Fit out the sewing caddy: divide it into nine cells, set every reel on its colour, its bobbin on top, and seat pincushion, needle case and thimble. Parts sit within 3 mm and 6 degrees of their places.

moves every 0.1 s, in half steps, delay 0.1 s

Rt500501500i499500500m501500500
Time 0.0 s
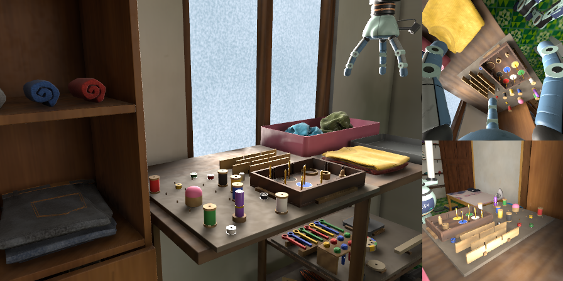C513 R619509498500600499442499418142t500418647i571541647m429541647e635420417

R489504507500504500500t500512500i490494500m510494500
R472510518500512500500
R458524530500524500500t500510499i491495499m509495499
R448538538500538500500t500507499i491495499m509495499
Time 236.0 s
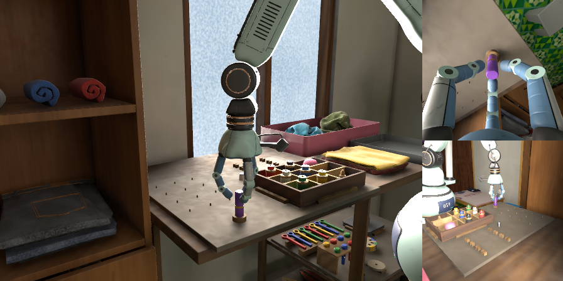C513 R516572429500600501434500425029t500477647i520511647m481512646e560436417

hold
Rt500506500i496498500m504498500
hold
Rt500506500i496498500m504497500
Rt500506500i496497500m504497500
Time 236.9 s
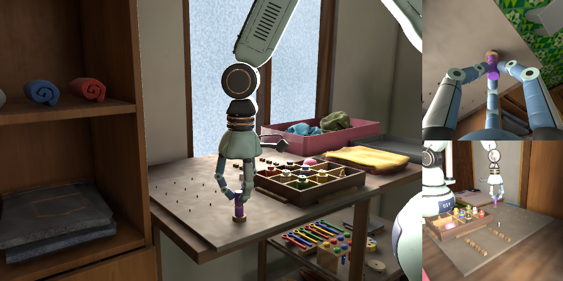C513 R516572429500600501434500425017t500485648i515509648m485509647e560436417

R500498500t500513493i486492491m514492491
R502478501t500512494m513492492
R506456506
R527442524499498502500t500511495m513493493
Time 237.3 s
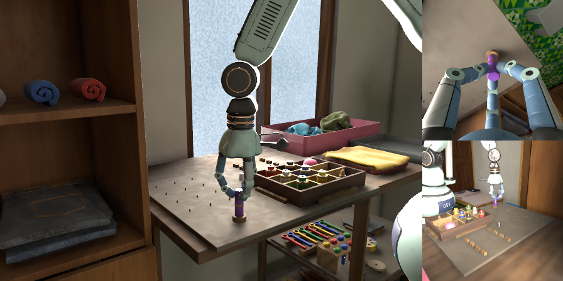C513 R516571429500600501434500425014t500486646i514508646m486508646e562435416

R551440546500496500500
R569452564500494500500
R577468574500492500500
R583480578499490497500
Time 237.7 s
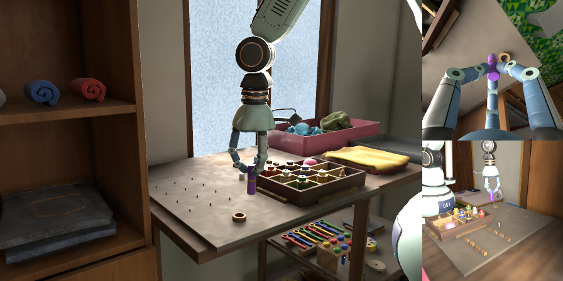C513 R526559438499600500436499423014t500486646i514508646m486508646e575427416

R583488578502490497500
R583490578501490498500
R585490579501490498500
R585490579501490498500
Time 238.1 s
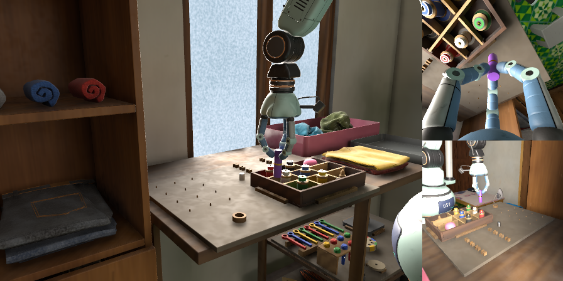C513 R544555455499600499442499418014t500486646i514508646m486508646e585424419

R586490582501490498500
R584492581502490497500
R585494579502490497500
R587498580501490498500
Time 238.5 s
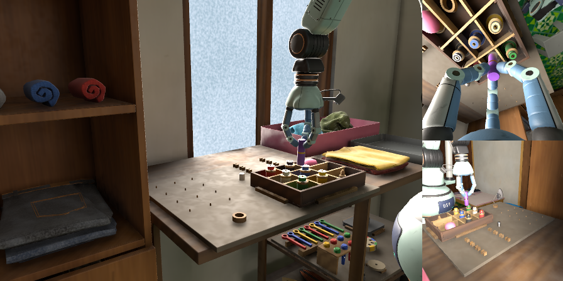C513 R563553472499600499449499414014t500486646i514508646m486508646e590424423

R585506579501490498500
R576528571502492497500
R559550556
R534556533501498498500
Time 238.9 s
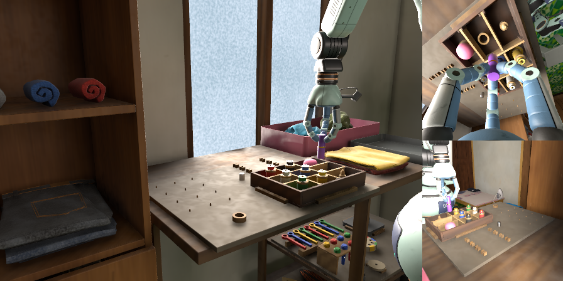C513 R581555488499600499455499411014t500486646i514508646m486508646e594427433

R513552513
R502534504
hold
hold
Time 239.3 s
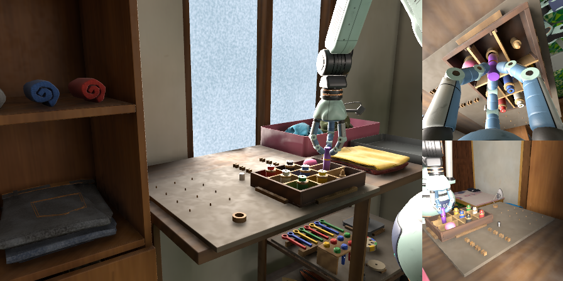C513 R585565493500600499455499410014t500486646i514508646m486508646e593432443

hold
R500502500
R497506501
R497508501
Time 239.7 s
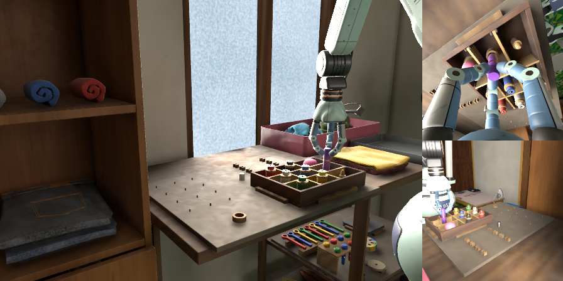C513 R585566493500600499455499410014t500486646i514508646m486508646e593432443

R499508502
R500510500
R500510500
R500510500
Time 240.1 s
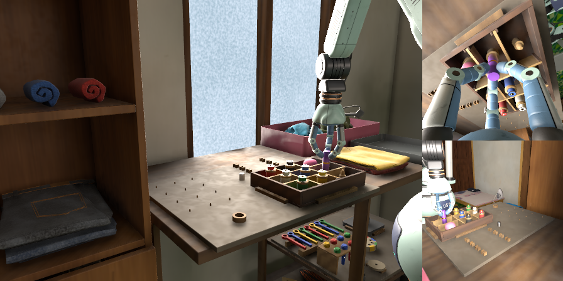C513 R585568493500600499455499411014t500486646i514508646m486508646e592433445

R500510500
R500510500
R500508500
R500508500
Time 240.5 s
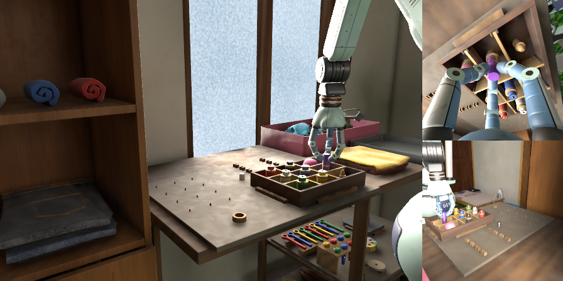C513 R585570493500600499455499411014t500486646i514508646m486508646e592434446

R500510500
R500508500
hold
hold
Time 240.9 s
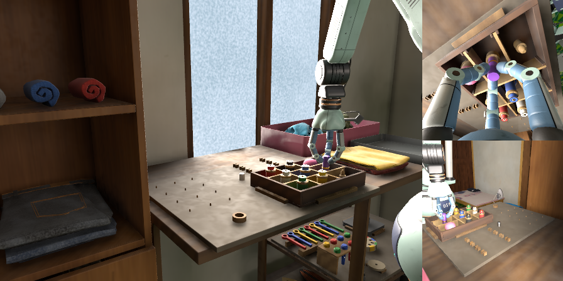C513 R585571493500600499455499411014t500486646i514508646m486508646e591435447

Rt500506497i493496496m507496496
Rt500501500i499500500m501500500
Rt500498500i502501500m498501500
Rt500496500i503502500m497502500
Rt500493500i505503500m495503500
Rt500493500m495503500
Rt500496500i502501500m498501500
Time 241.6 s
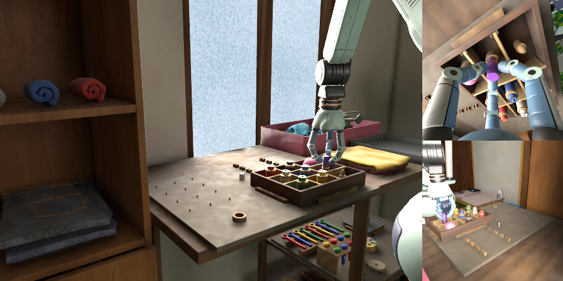C513 R585572493500600499455499411022t500482647i517510646m483510646e591435447

hold
hold
hold
R500488500m500500501
R500464500
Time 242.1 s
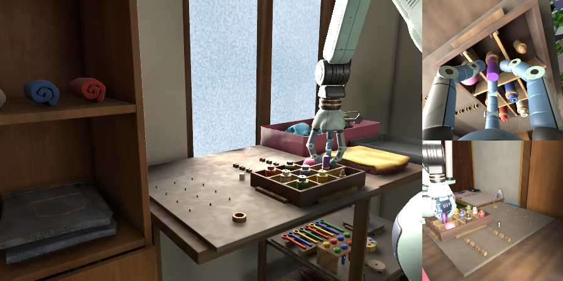C513 R585571493500600499455499411028t500478647i519511647m481511646e591435447

R481448500500510500500
R442450502500530500500
R408466504499548502500
R391490505499560502500
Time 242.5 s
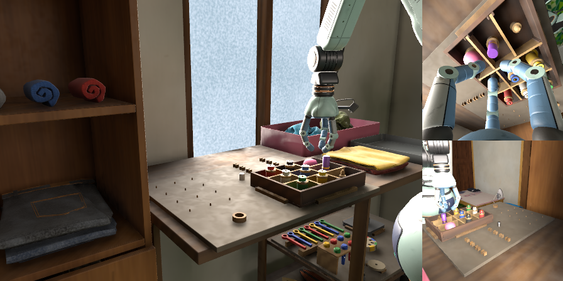C513 R576561493500600500442500418028t500478647i519511647m481511647e591431441

R386506505499570502500
R388516506499574502500
R393520506499574502500
R392524503499576502500
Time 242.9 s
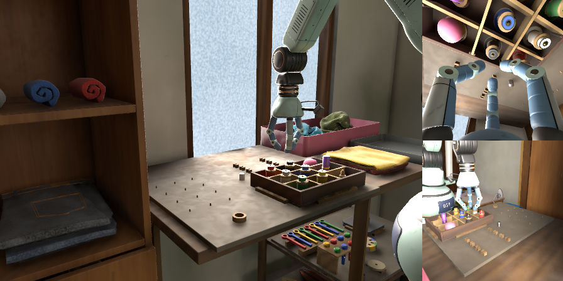C513 R549563495500600499406500465028t500478647i519511647m481511647e578437443

R392528503501572503500
R392534503501564503500
R408538504501550503500
R440540502499532502500
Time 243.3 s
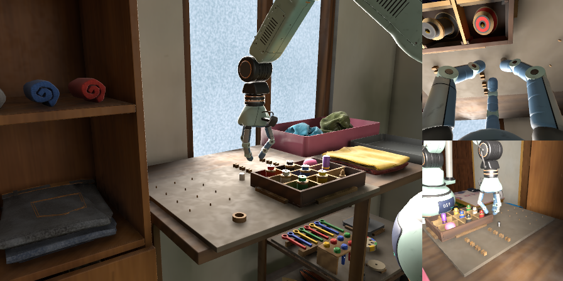C513 R529570495500600500400500508028t500478647i519511647m481511647e569445446

R468532502499518502500
R489516503
hold
hold
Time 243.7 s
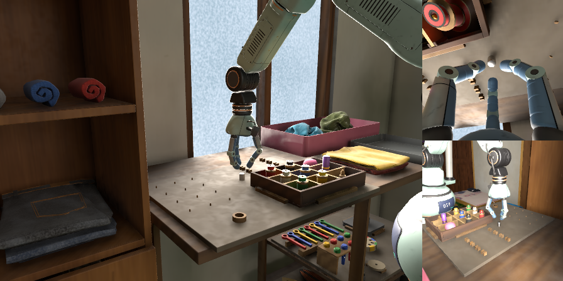C513 R522575496500600499402500520028t500478647i519511647m481511647e563452449

R501500498
R500506500
R502520501503500499500
R503532502
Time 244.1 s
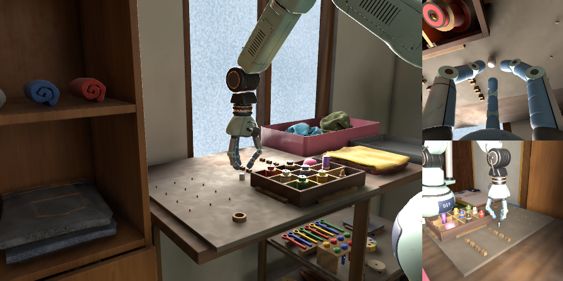C513 R522576496500600500402500519028t500478647i519511647m481511647e563452449

R502536501
R502532501
R500520500
R500510500
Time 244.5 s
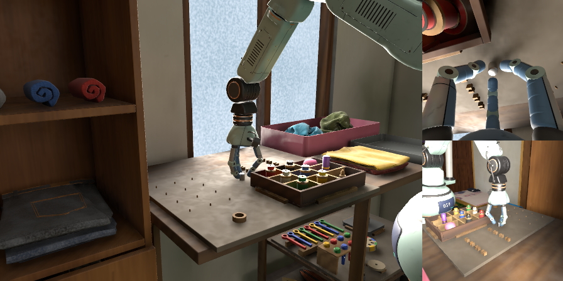C513 R523583496500600501402500519028t500478647i519511647m481511647e561455451

hold
hold
R500500500t500505500i496498500m505497500
hold
Rt500505500i496498500m505497500
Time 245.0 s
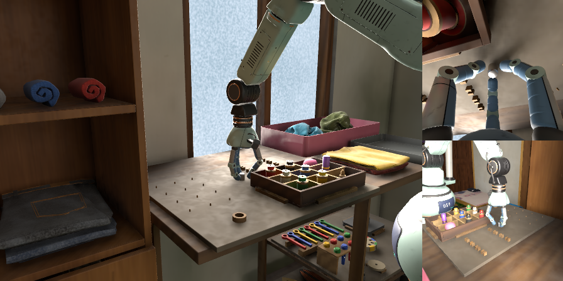C513 R523584496500600501402500519027t500479647i519511647m482511647e560456451

Rt500505500i496498500m505497499
Rt500505500i496498500m505497500
Rt500505500i496497500m505497500
Rt500502498i497498498m503498498
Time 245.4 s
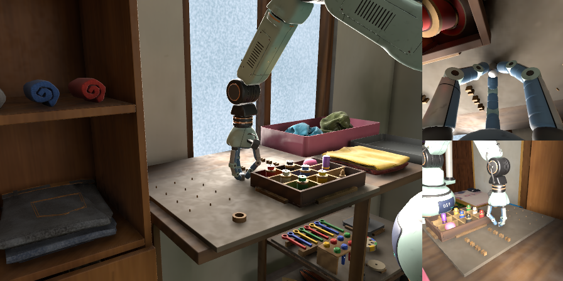C513 R523584496500600501402500519015t500485647i514508647m487508647e560456451

Rt500505497i493496496m507496495
Rt500508495i489494493m511494492
Rt500509496
R500498500m510494494
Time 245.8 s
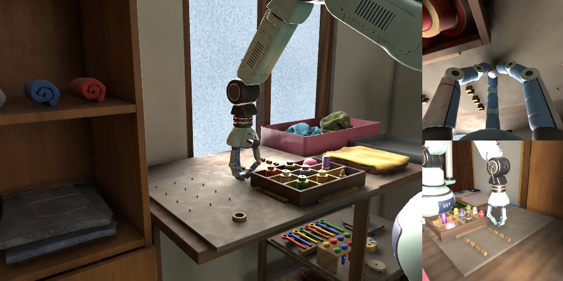C513 R523584496500600501402500519013t500486646i513508646m488507646e560456451

R503478499500502500500m510494495
R508456498500508500500
R533440492500520500500
R561434486499534502500
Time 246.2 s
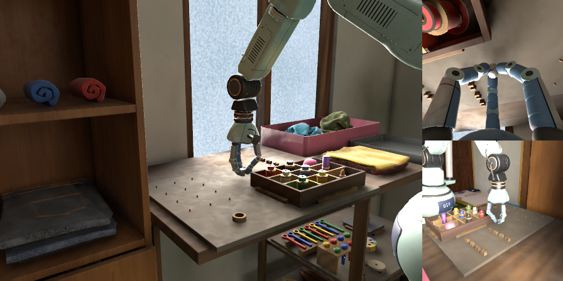C513 R524579496500600501402500522012t500486646i513508646m488507646e562453450

R584448482499546502500
R600466480498554499500
R605478478498560499500
R608486478498564499500
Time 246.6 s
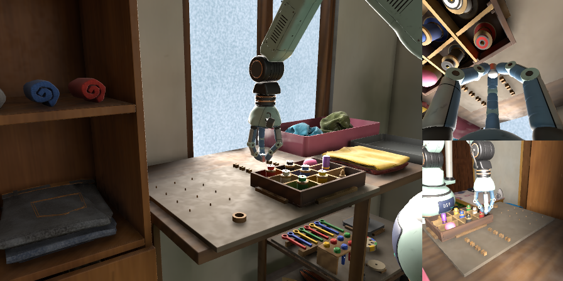C513 R541568492499600501415499553012t500486646i513508646m488507646e573440444

R609492476498564499500i491493495
R609494476498564499500
R609494476498562499500
R609498476500558500500t500507496i492495496m510495495
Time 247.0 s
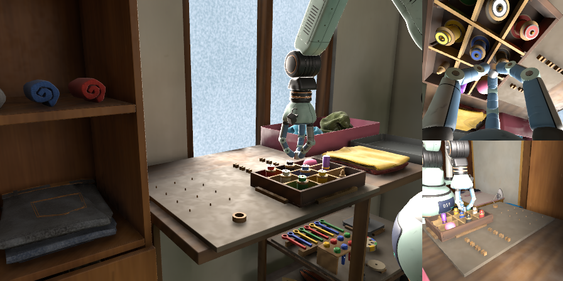C513 R565565487499600500450499587012t500486646i513507646m488507646e585432439

R606504477500550500500t500508496i491494495m511495494
R597512480498540499500
R572524486499528497500
R540532492499514497500
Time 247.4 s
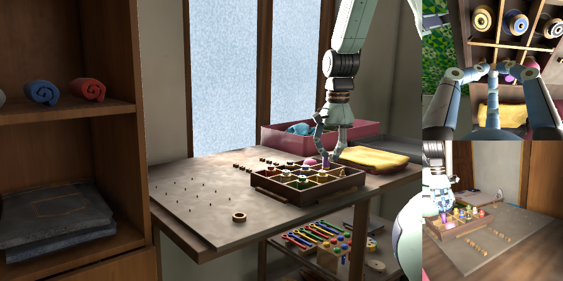C513 R588566482499600500487499599012t500486646i513507646m489507646e594428437

R515524495t500507497i492496496m508495496
Rt500505498i494497497m506496497
R500500500500500500500
hold
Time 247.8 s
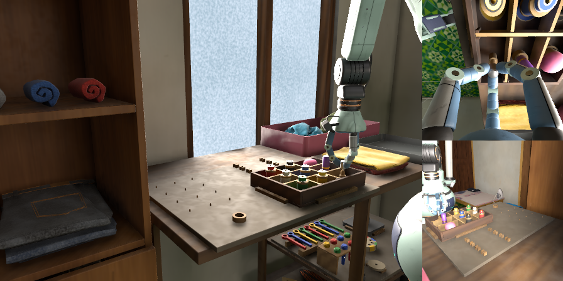C513 R593571480500600500493500600012t500486646i513507646m488507646e595430441

Rt500506497
hold
R499502502
R497506501
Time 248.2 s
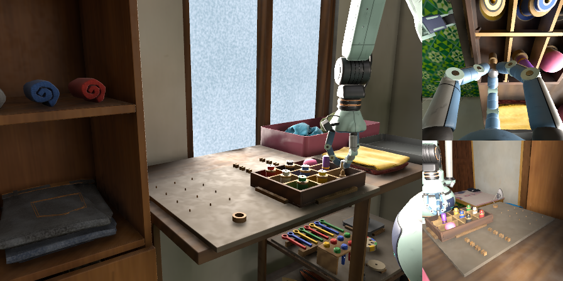C513 R593570480499600500493500600013t500486646i513508646m488507646e595430441

R498512499
R500516500
R500518500
R500518500
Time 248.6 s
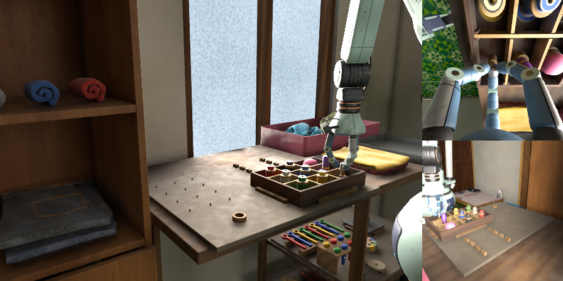C513 R593573480499600500493500600013t500486646i513508646m488507646e595432443

R500512500
R500508500
R500506500
hold
